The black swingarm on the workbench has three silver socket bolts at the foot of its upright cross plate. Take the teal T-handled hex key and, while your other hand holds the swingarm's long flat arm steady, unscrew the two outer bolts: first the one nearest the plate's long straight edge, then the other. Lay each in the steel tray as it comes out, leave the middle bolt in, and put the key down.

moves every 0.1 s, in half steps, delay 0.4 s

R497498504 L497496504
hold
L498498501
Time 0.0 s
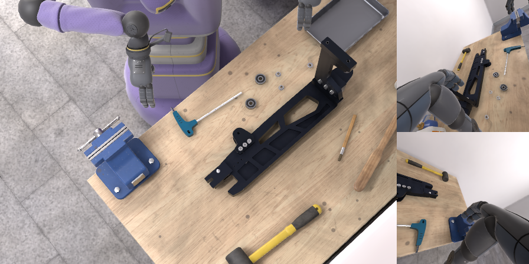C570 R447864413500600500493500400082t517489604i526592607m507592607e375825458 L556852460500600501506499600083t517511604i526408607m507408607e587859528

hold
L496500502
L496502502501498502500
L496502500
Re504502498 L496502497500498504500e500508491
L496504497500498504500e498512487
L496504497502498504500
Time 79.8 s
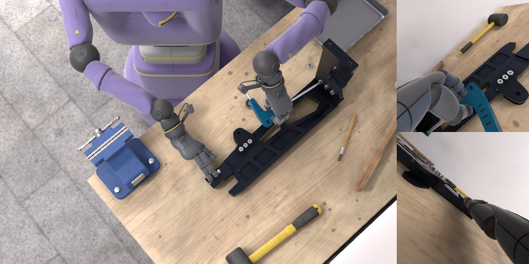C570 R476921374523591466549459423026t551588563i526630585m507630585e394882449 L532891400485598513441481578011t517475605i526448606m507448606e571861472

Ri499487512m499487512 L499506503443490454500
Ri499487513m499487513 L499506503437490452500
Ri499487513m499487513 L499508503437490452500e486520480
Ri499487513m499487513 L498508501443490454500
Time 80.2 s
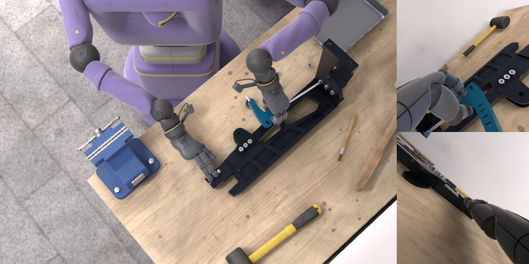C570 R476921374523591466549459423026t551588563i526630585m507630585e394882449 L531894400500600496438503579011t517475605i526448606m507448606e572862473

Ri499487513m499487513 L498506501451492461500
Ri499487513m499487512 L496504502464496471500t506463481
Ri499487513m499487513 L495500498481498483500
Ri499487513m499487513 L486498489498498496500
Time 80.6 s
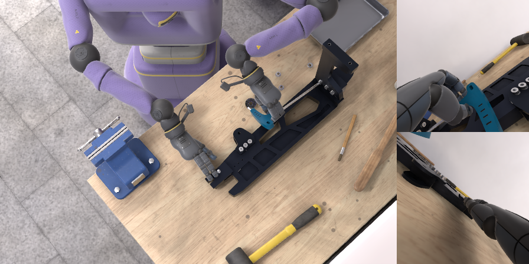C570 R476921374523591466549459423026t551588563i526630585m507630585e394882449 L532895399534583455443556560011t517475605i526448606m507448606e570867470

Ri499487513m499487513 L481494487515502513500
Ri499487512m499487512 L482482495527508529500
Ri499487512m499487512 L493470503536514543500e526470532
Ri499488512m499488512 L500462509545518554500
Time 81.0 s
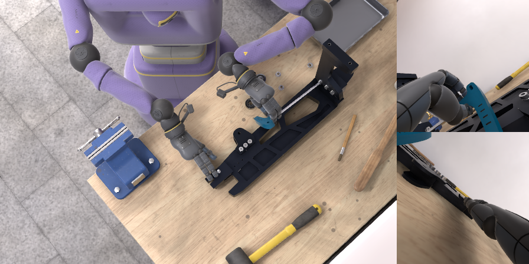C570 R476921374523591466549459423026t551588563i526630585m507630585e394882449 L531896398549564441453576544011t517475605i526448606m507448606e567870466

Ri499487512m499487512 L504458509549520561500
Ri499487512m499487512 L511456508550522563500
Ri499487512m499487512 L516458506550522563500
Ri499487512m499487512 L517464503544518555500
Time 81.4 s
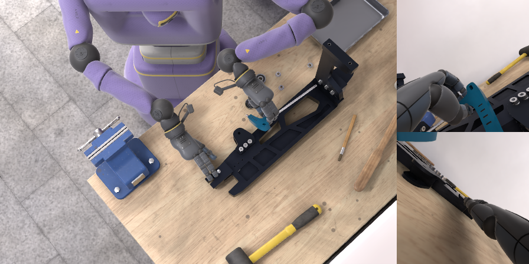C570 R476921374523591466549459423026t551588563i526630585m507630585e394882449 L529893398528585455442552562011t517475605i526448606m507448606e571865471

Ri499486513m499487513 L514474502532514540500
Ri499486513m499486513 L509486505517508523500
Ri499486513m499486513 L504494505507502510500
Ri499486513m499486513 L503496505
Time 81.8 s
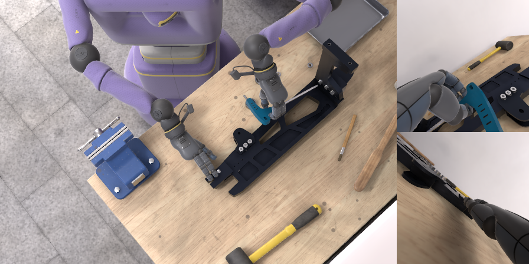C570 R476921374523591466549459423026t551588563i526630584m507630584e394882449 L531884400481597488441498581011t517475605i526448606m507448606e576862479

Ri499486514m499486513
Ri499486514m499486514 L500494504
Ri499486514m499486514 L501492506
Ri499486513m499487513 L501492506
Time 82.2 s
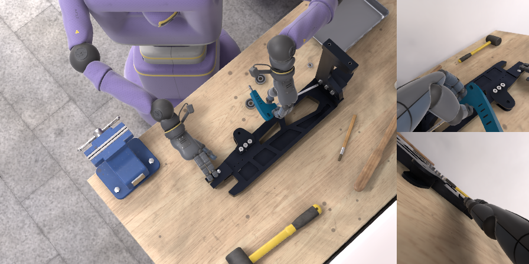C570 R476921374523591466549459423026t551588563i526630585m507630585e394882449 L532882401466594501447480582011t517475605i526448606m507448606e577862480

Ri499487513m499487513 L499494503501500497500
Ri499487512m499487512 L497498499503500496500
Ri499487512m499488512 L496506495506498493500
Ri499487512m499487512 L496516491508496489500
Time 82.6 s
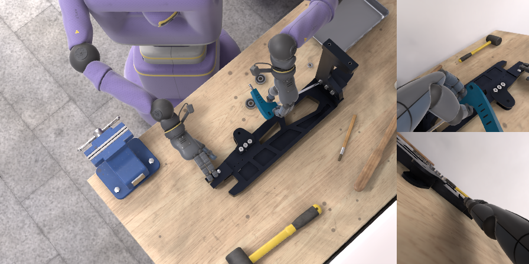C570 R476921374523591466549459423026t551588563i526629585m507629585e394882449 L533881402466594501446480582011t517475605i526448606m507448606e577861480

Ri499487512m499487512 L497524488511494486500e483492473
Ri499487512m499487512 L497528488511494486500e480490472
Ri499487512m499487512 L499528489511494486500
Ri499487512m499488512 L498528496509498487500
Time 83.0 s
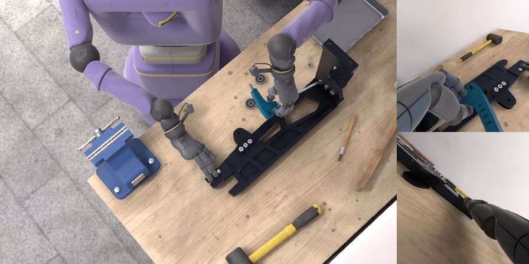C570 R476921374523591466549459423026t551588563i526629585m507629585e394882449 L533882401470595503445480581011t517475605i526448606m507448606e575861477

Ri499488512m499488512 L493526503507502486500
Ri499488512m499488512 L493516508504504489500
Ri499487512m499487512
Ri499487513m499487512 L500500504
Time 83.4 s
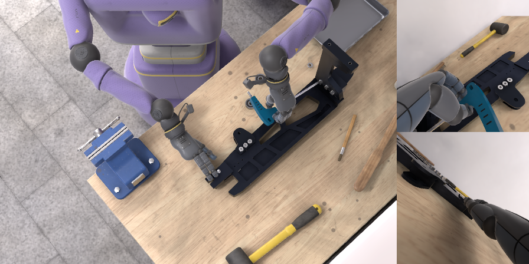C570 R476921374523591466549459423026t551588563i526629585m507629585e394881450 L532889399481598511440479577011t518475605i526448606m507448606e572860472

Ri499487513m499487512
Ri499487513m499487512
Ri499487513m499487512 L498498501
Ri499487513m499487513 L495498498
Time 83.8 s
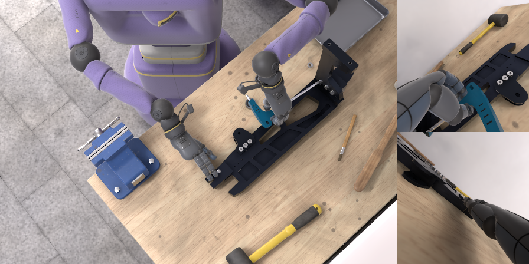C570 R476921374523591466549459423026t551588563i526630584m507630584e394881450 L531891400485598513440481578011t518475605i526448606m507448606e571860471

Ri499487513m499487513 L489496496500502500500
Ri499487513m499487513 L482496495498504501500
Ri499487513m499487512 L476494500497508504500
Ri499487513m499487512 L470490507496514506500
Ri499487513m499487512 L473490513497514508500
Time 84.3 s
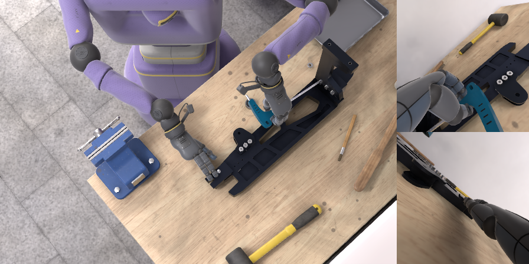C570 R476921374523591466549459423026t551588563i526630585m507630585e394881450 L531891399486598513440481578011t517475605i526448606m507448606e570860471

Ri499487512m499487512 L479492512498512505500
Ri499487512m499487512 L486494507499508503500t504463481
Ri499487512m499487512
Ri499487512m499487512
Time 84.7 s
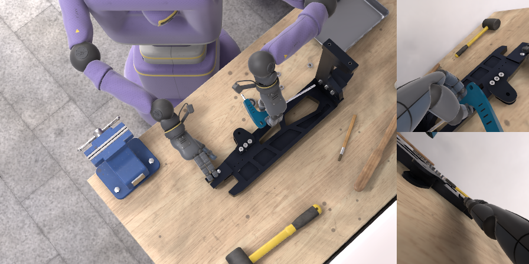C570 R476921374523591465549459423026t551588563i526630585m507630585e394881449 L526890400483598512447481582011t517475605i526448606m507448606e570860471

Ri499487513m499487513
Ri499487513m499487513
Ri499487513m499487513 L512488501496496506500
Ri499487513m499487513 L530472503490492516500
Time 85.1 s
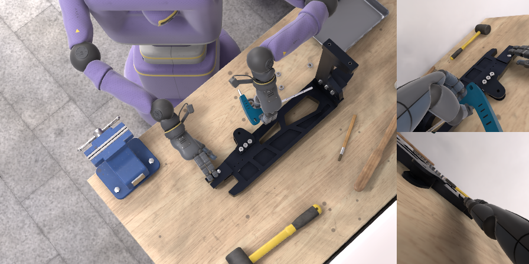C570 R476921374523591466549459423026t551588563i526630584m507630584e394881450 L524890401482598512451480585011t517475605i526448606m507448606e571860471

Ri499487513m499487513 L542462504487490519500
Ri499487513m499487513 L539464503487490519500
Ri499487513m499487513 L527474501492492515500
Ri499487512m499487512 L514488502
Ri499488512m499488512 L504494503
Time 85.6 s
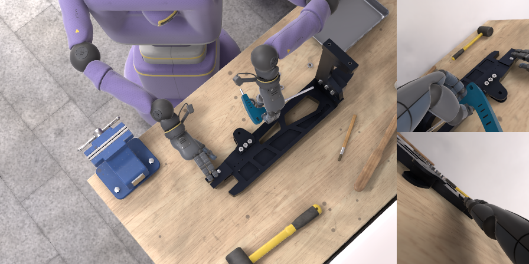C570 R476921374523591465549459423026t551588563i526630585m507630585e394881449 L529885401473596506449480584011t517475605i526448606m507448606e574861476

Ri499487512m499487512 L500496504
Ri499487512m499487512 L500494504
Ri499487512m499487512 L500492504
Ri499487512m499487512 L500492504
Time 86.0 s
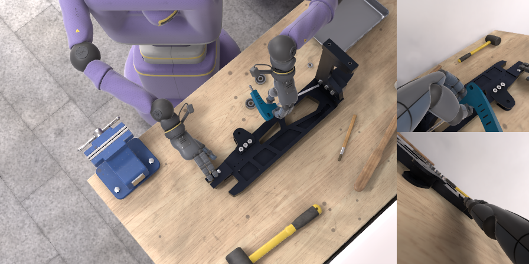C570 R476921374523591466549459423026t551588563i526630585m507630585e394881450 L532882401466594501447480583011t517475605i526448606m507448606e577861480

Ri499487513m499487513 L500492504501500497500
Ri499486513m499486513 L498498501503498496500
Ri499486513m499486513 L496506495506496493500
Ri499487513m499487513 L496516491508496489500
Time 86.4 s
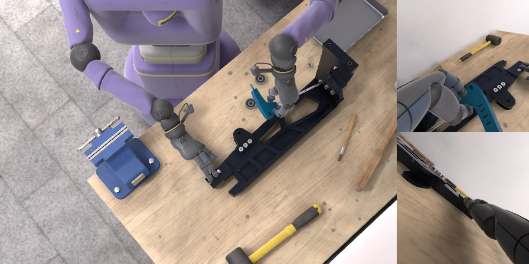C570 R476921374523591466549459423026t551588563i526630584m507630584e394881450 L533881402466594501447480583011t517475605i526448606m507448606e577861480

Ri499487513m499487513 L497524488511496486500
Ri499487513m499487513 L498528487513494485500
Ri499487513m499487513 L499530489513494485500
Ri499487513m499487513 L496526495508498485500e486494480
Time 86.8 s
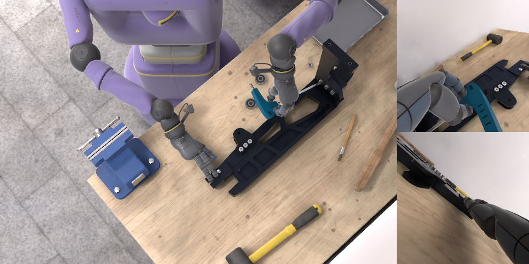C570 R476921374523591466549459423026t551588563i526629585m507629585e394881450 L533883401471596504445480581011t517475605i526448606m507448606e575861478

Ri499487513m499487513 L491524504505504487500
Ri499487513m499487512 L490514507502504490500
Ri499487512m499487512
Ri499487512m499488512
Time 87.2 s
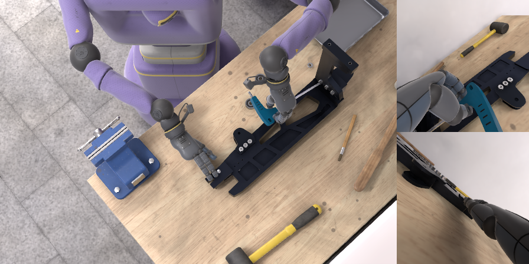C570 R476921374523591466549459423026t551588563i526630584m507630584e394882449 L533889399481598511440480577011t517475605i526448606m507448606e572860472

Ri499487512m499487512 L498498501500502500500
Ri499487513m499487512
Ri499487513m499487512
Ri499487512m499487512 L497502504495500494500
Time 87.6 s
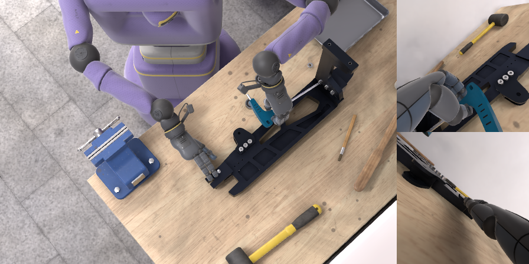C570 R476921374523591466549459423026t551588563i526630585m507630585e394882449 L532891400486598512440482578011t517475605i526448606m507448606e571860472

Ri499487512m499487512 L493510508485500483500
Ri499487512m499487512 L493512508468496471500
Ri499487513m499487513 L496510506452492461500
Ri499486513m499486513 L500508504441490455500
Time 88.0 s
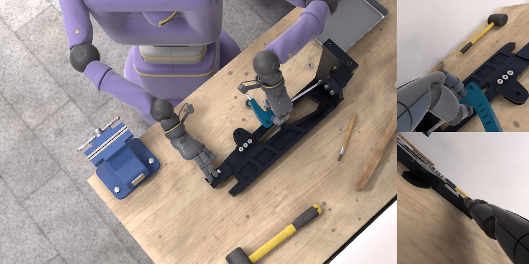C570 R476921374523591466549459423026t551588563i526630585m507630585e394882449 L532892400487599511441484579011t517475605i526448606m507448606e571860472

Ri499487513m499487513 L499508503437490450500
Ri499487513m499487513 L499506503439490451500
Ri499487513m499487513 L500506500443492454500e477522471
Ri499487513m499487513 L498506501451494461500
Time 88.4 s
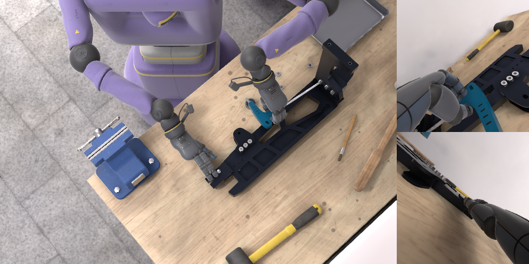C570 R476921374523591466549459423026t551588563i526630584m507630584e394882449 L532894400514597479438525574011t517475605i526448606m507448606e573863473

Ri499487513m499487513 L496504502465496472500
Ri499487513m499487513 L492502497482498486500
Ri499487512m499488512 L485498487501498497500
Ri499487512m499487512 L482490486518502514500
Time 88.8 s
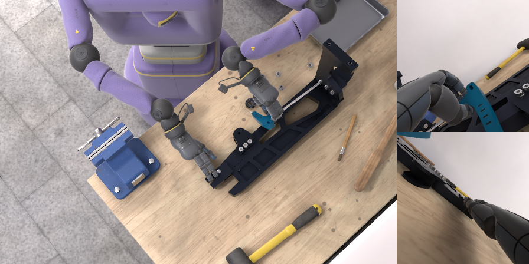C570 R476921374523591466549459423026t551588563i526630585m507630585e394882449 L533896399542574448448567553011t517475605i526448606m507448606e569868468

Ri499487512m499487512 L484480494528508531500
Ri499487512m499487512 L494470505537514545500
Ri499487512m499487512 L500462509545518554500e536468547
Ri499487512m499488512 L505458511549522561500e534466553
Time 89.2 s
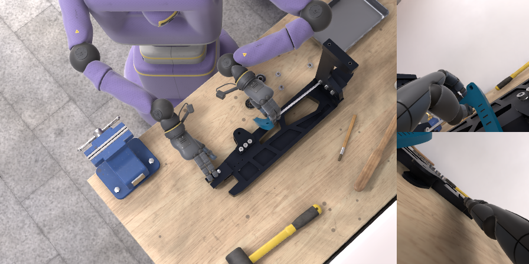C570 R476921374523591466549459423026t551588563i526630585m507630585e394882449 L530896397546569444451572549011t517475605i526448606m507448606e567869465

Ri499487512m499487512 L511456508550522563500
Ri499487512m499487512 L516456506551520565500
Ri499487513m499487512 L517466503543518553500
Ri499487513m499487513 L514476502530514539500
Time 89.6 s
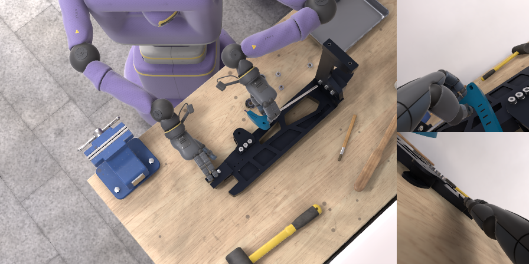C570 R476921374523591466549459423026t551588563i526630585m507630585e394882449 L529891399516592463439538569011t517475605i526448606m507448606e574863474

Ri499486513m499487513 L509486505517508521500
Ri499487513m499487513 L504494505506502508500
Ri499487513m499487513 L502496504
Ri499487513m499487513 L502496504
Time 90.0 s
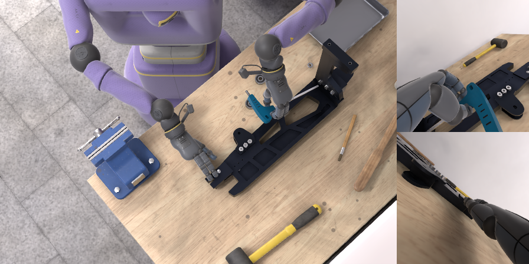C570 R476921374523591466549459423026t551588563i526630584m507630584e394882449 L532883400470595498446484582011t517475605i526448606m507448606e576861479

Ri499487513m499487513 L501494506
Ri499487513m499487512 L501492506
Ri499487512m499488512 L500492504
Ri499488512m499488512 L499494503502500499500
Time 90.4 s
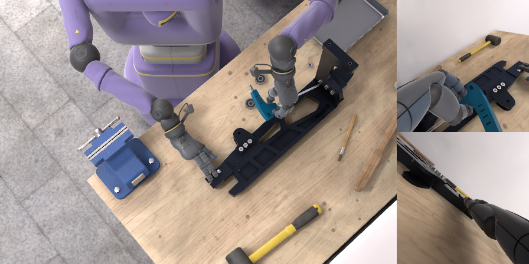C570 R476921374523591466549459423026t551588563i526630585m507630585e394882449 L533882401466594501447480582011t517475605i526448606m507448606e577861480

Ri499487512m499488512 L497500499505498496500
Ri499487512m499487512 L496508495506498493500
Ri499487512m499487512 L496516491508496489500
Ri499487512m499487512 L497524488511494486500
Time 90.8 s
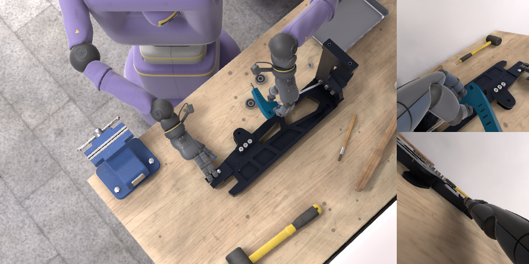C570 R476921374523591466549459423026t551588563i526630585m507630585e394882449 L533881402466594501447480582011t517475605i526448606m507448606e577861481

Ri499487512m499488512 L497530488512494483500
Ri499487512m499488512 L499530489513494485500
Ri499487512m499488512 L496526497509498487500
Ri499488512m499488512 L491522504505504487500
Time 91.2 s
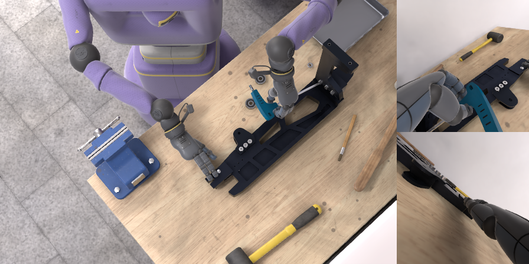C570 R476921374523591466549459423026t551588563i526630585m507630585e394882449 L533884400473596506443479580011t517475605i526448606m507448606e574860476

Ri499488512m499488512 L490514507502506490500
Ri499488512m499488512
Ri499487513m499487513
Ri499487513m499487513
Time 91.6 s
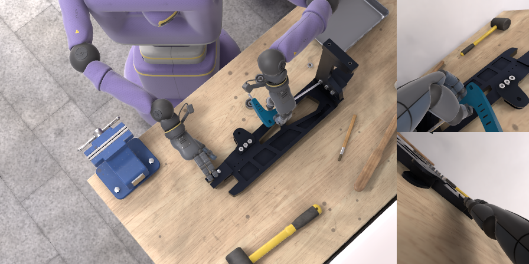C570 R476921374523591466549459423026t551588563i526630585m507630585e394882449 L532890399484598512440480578011t517475605i526448606m507448606e571861472

Ri499487513m499487513
Ri499487513m499487513 L495504504494500492500
Ri499487513m499487513 L493510508482500482500
Ri499487513m499487513 L493512508466496470500
Ri499487513m499487513 L497508504450492460500
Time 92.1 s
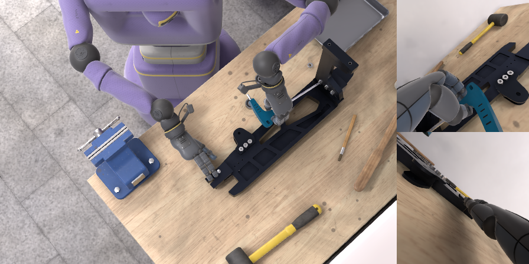C570 R476921374523591466549459423026t551588563i526630584m507630584e394882449 L532891400485598513441481578011t517475605i526448606m507448606e571861472

Ri499487512m499487512 L499508503440490453500
Ri499488512m499488512 L499508503437490450500
Ri499487512m499487512 L499508503439490451500
Ri499487512m499487512 L498506501444492456500e477522471
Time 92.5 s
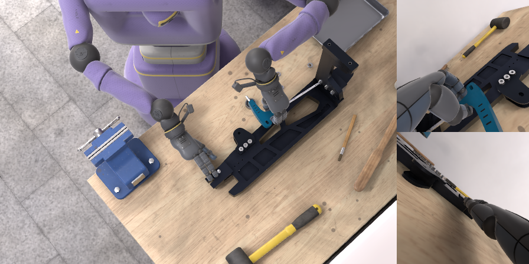C570 R476921374523591466549459423026t551588563i526630585m507630585e394882449 L531894400506599489438513577011t517475605i526448606m507448606e572863473

Ri499487512m499487512 L498504501453494462500
Ri499487512m499487512 L496502502467496472500
Ri499487513m499487513 L491500495
Ri499486513m499487513 L484498485503500501500
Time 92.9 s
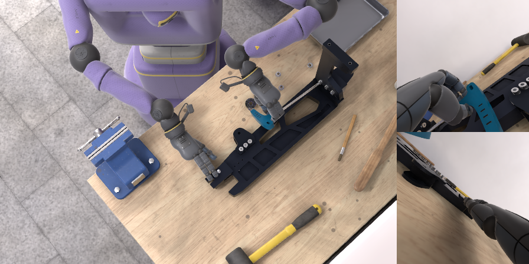C570 R476921374523591466549459423026t551588563i526630584m507630584e394882449 L532896399539577450446563556011t517475605i526448606m507448606e570868469

Ri499487513m499487513 L481490489518504516500
Ri499487513m499487513 L486478498529510533500
Ri499487513m499487513 L494468505538514546500
Ri499487513m499487513 L502462508546518555500
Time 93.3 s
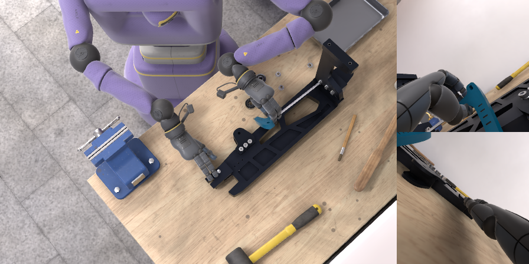C570 R476921374523591466549459423026t551588563i526630585m507630585e394882449 L531896398548565442453576546011t517475605i526448606m507448606e567870465

Ri499487513m499487512 L506458508551520560500e531470547
Ri499487512m499487512 L512456507550520563500e529472546
Ri499487512m499487512 L516458506550522563500
Ri499487512m499487512 L515466504540518552500
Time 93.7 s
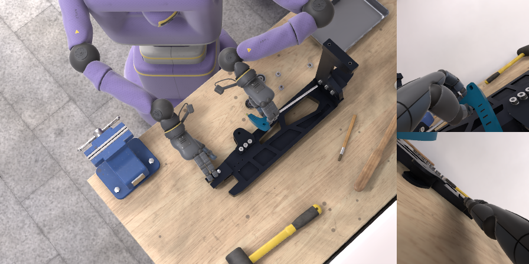C570 R476921374523591466549459423026t551588563i526630585m507630585e394882449 L529891398520589460440543567011t517475605i526448606m507448606e572866472

Ri499487512m499487512 L512478503529512537500
Ri499487512m499487512 L508488503516506519500
Ri499487512m499487512 L504494505505502506500
Ri499487513m499487513 L503496505
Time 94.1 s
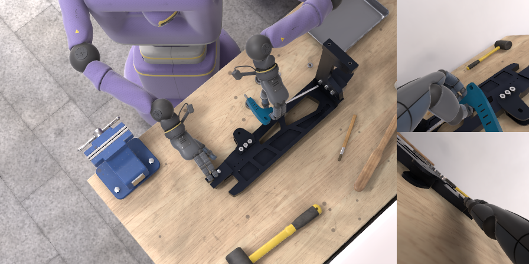C570 R476921374523591466549459423026t551588563i526629585m507629585e394882449 L531883400475597494443491582011t517475605i526448606m507448606e576861479

Ri499487513m499487513 L503496505500500500500
Ri499487513m499487513 L500494504
Ri499487513m499487513 L500492504
Ri499487513m499487512 L500492504t506463481
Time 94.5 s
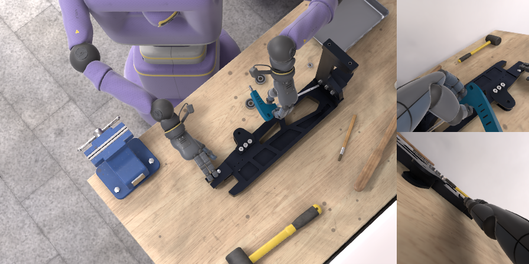C570 R476921374523591466549459423026t551588563i526629585m507629585e394882449 L532882401466594501447480582011t517475605i526448606m507448606e577861480

Ri499487512m499487512 L499494503501500497500
Ri499487512m499487512 L497500499505498496500
Ri499487512m499487512 L496508495506496493500
Ri499487512m499487512 L496518491508496489500
